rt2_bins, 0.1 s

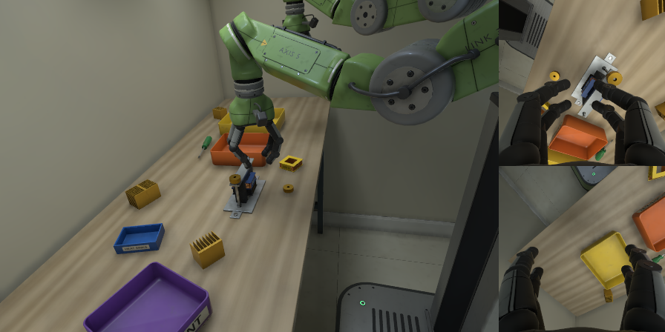R 408 -431 229, 0 0 -100, 55 84 0, 126, tips 18 -74 147, 18 74 147, -18 74 147, -18 -74 147. L 418 48 118, 2 -3 -100, 86 51 0, 34, tips 19 25 146, 18 -25 146, -18 -25 146, -18 24 146. Base. Camera 212 621 435, 32 -81 -49, -95 -31 -11

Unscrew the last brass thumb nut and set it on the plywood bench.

0 128 128 128 128 128 128 0 128 128 128 128 128 128 128 128 128 128 128 128 133 133 129 126 128 89 187 128 128 128 128 128 128 128 128 128 128 128 128 128 128 128
